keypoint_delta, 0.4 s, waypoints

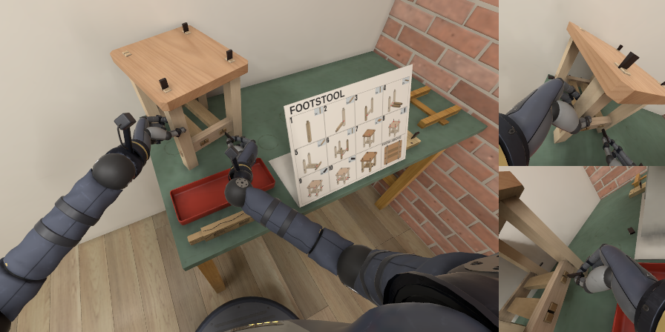R -54 551 510, -57 28 77, 81 1 59, 0, tips 15 38 124, 16 54 125, 7 45 64, -10 43 56, -22 41 51. L -197 445 464, 68 42 60, 67 0 -75, 18, tips 15 -24 124, 15 -69 125, 6 -45 63, -10 -42 56, -22 -42 51. Base. Head -14 54. Camera 627, 0 80 59, 100 0 0

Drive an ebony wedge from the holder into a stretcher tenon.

R493499505498501500506501504t502508497i501492497m500500500r500500500l500500500 L500500500489500511510500488t502474491i504528490m500500500r500500500l500500500 B500500500
